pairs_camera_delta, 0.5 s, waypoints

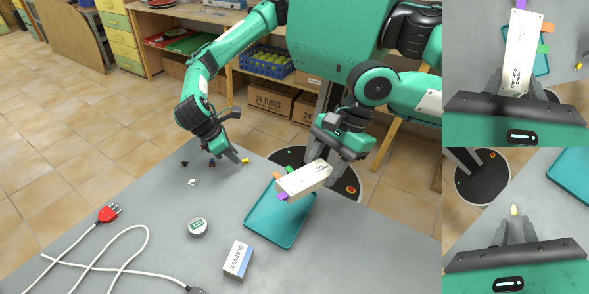R 43 27 744, 55 54 63, 21 64 -74, 28. L 221 57 547, -23 82 52, -48 -56 67, 49. Camera 560, -6 -74 -67

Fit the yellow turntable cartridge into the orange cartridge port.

R: position x=+17 y=+14 z=+19 rotation rx=-0.4 ry=-0.1 rz=-0.5 | L: position x=+0 y=+0 z=+0 rotation rx=-0.1 ry=-0.1 rz=+0.1 grip=-10
